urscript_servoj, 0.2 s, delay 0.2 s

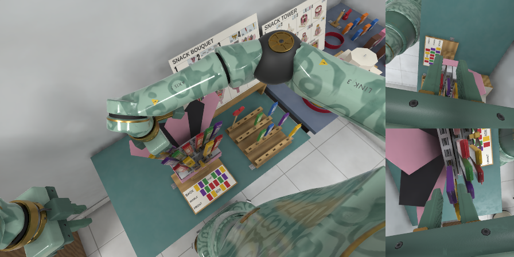R joints 93 -10 -101 68 -122 108 132, 430 76 367, 1 -16 -99, -100 0 -1, 22. L joints 101 76 -96 122 131 -100 -14, 359 312 436, 1 -18 -98, 100 -1 1, 22. Torso joints 496. Base. Camera 190 105 905, 38 -21 -90, -58 -82 -5
servoj([1.6204, -0.1705, -1.7693, 1.1787, -2.1213, 1.8769, 2.3125]) # right
rq_move(203) # right
servoj([1.7649, 1.3240, -1.6838, 2.1289, 2.2837, -1.7416, -0.2492]) # left
rq_move(205) # left
set_torso([0.496])
set_base([0.000, 0.000, 0.0000])

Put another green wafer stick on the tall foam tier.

servoj([1.6820, 0.0660, -1.7349, 1.4866, -2.1107, 1.8900, 2.3702]) # right
set_base([0.000, 0.000, 0.0002])
